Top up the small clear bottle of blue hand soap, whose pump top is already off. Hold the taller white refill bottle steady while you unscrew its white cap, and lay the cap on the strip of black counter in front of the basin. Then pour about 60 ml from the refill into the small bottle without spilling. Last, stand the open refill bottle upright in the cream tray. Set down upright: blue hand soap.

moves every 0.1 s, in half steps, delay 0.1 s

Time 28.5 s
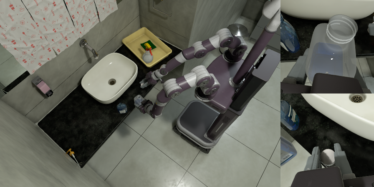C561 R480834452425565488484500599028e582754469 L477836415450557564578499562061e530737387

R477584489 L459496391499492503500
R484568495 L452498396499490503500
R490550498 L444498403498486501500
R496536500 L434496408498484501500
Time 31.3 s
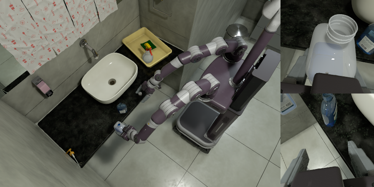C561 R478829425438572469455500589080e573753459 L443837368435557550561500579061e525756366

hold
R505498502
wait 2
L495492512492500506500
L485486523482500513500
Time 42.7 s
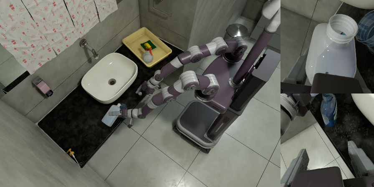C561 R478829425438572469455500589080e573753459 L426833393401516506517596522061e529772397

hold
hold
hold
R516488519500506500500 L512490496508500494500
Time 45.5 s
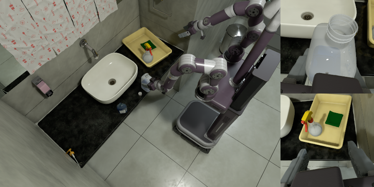C561 R561770529437568538551500586080e646688482 L492818451440558556571505571061e551719414

R536478545501512502500e510488493 L565490617504510496500
R520490526e504494498 L567496616504510498500
R510498511 L568498618504512498500
L570500617502512499500
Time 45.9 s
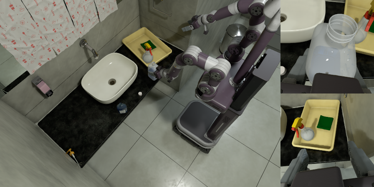C561 R568765538440567543559500581080e649685480 L508816479446558561575501566061e558718427

L569500615502510499500
R503498501500500500500 L569498615502510499500
L567498616500512500500
L558498616500510500500
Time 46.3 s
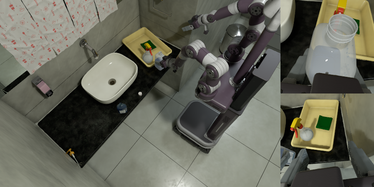C561 R569765539440567544559500581080e649685480 L521817503450558565579501561061e565720439

L544498614502508499500
L529498606502506499500
L514496598502506499500
L498496595
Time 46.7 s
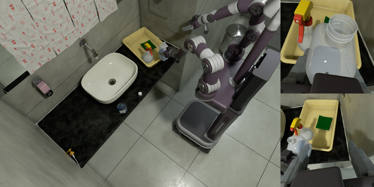C561 R569765539440567544559500581080e649685480 L529818527453558567582501557061e570725452

L487496594
L481498592
L482502585
L488514564
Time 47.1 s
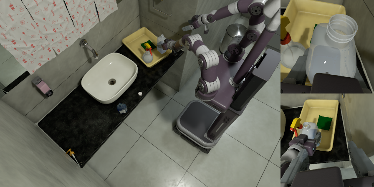C561 R569765539440567544559500581080e649685480 L526818547454558567583500556061e568732463

L493526539
L496540520
L499550507
L500558500
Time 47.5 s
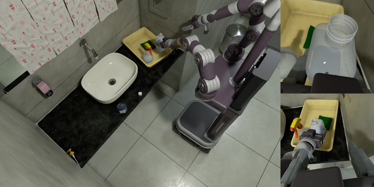C561 R569765539440567544559500581080e649685480 L524826555454558568583500556061e566741470

L501558497
L501554497
L501542497
L502522495
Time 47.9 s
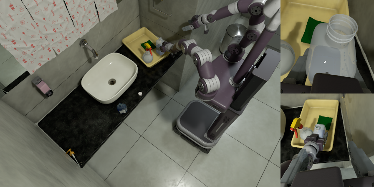C561 R569765539440567544559500581080e649685480 L524837556454558568583500556061e566752473

hold
L501496497
hold
hold
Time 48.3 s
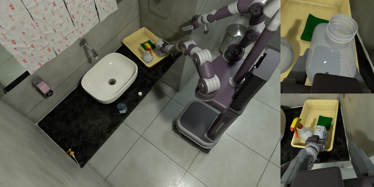C561 R569765539440567544559500581080e649685480 L524840556454558568583500556061e565754473

hold
hold
L500498496
hold
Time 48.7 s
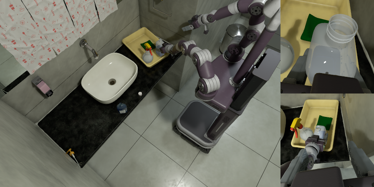C561 R569765539440567544559500581080e649685480 L524841556454558568583500556061e565755473

L498496496
hold
hold
hold
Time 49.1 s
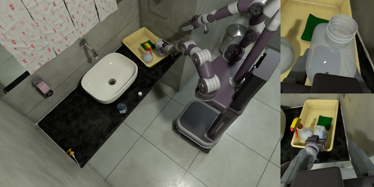C561 R569765539440567544559500581080e649685480 L524841555454558568583500556061e565755473

L501500497
L501506497
L501508497
L501508497
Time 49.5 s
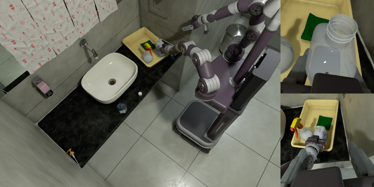C561 R569765539440567544559500581080e649685480 L524842555454558568583500556061e565756473

L501508497
L501508497
L501496497
hold
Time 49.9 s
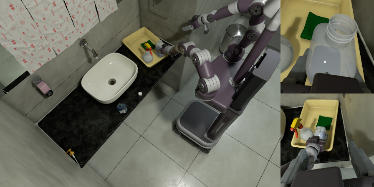C561 R569765539440567544559500581080e649685480 L524843555454557568583500556061e565757473

hold
hold
hold
hold
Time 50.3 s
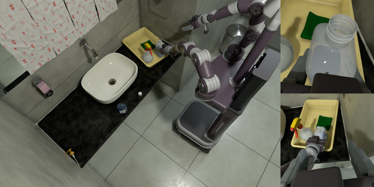C561 R569765539440567544559500581080e649685480 L524843555454558568583500556061e565757473

L501496497500500500518
L501498497
hold
hold
